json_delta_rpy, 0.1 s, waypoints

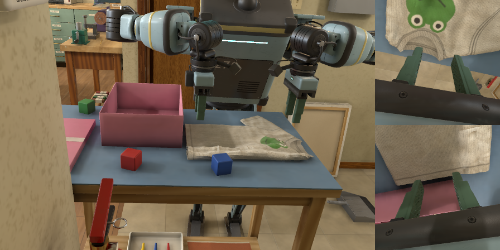R 542 -160 95, -1 0 -100, 100 8 -1, 45. L 523 106 95, 0 0 -100, -100 -8 0, 45. Base. Camera 1342 -193 434, -90 0 -43, -3 100 5

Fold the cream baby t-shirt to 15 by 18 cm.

{"right": {"position": {"x": -31.8, "y": -1.9, "z": -35.9}, "rotation": {"roll": 0.0, "pitch": 0.2, "yaw": 0.0}}, "left": {"position": {"x": -35.1, "y": -2.7, "z": -35.2}, "rotation": {"roll": -0.1, "pitch": 0.4, "yaw": -0.1}}, "base": {"forward": 0.2, "left": -0.4, "turn_left": 0.0}}
